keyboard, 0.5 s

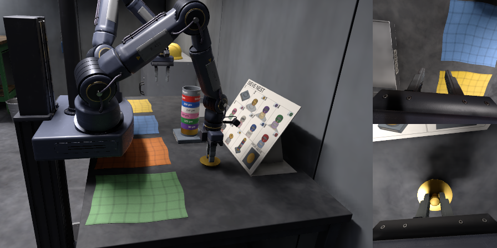R 118 519 972, 0 100 0, 23 0 -97, 20. L -111 340 1469, 0 100 -1, -97 0 -23, 44. Base. Camera 552, 2 37 93, 100 -5 0

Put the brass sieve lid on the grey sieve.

R> a6 r83 w15 x20
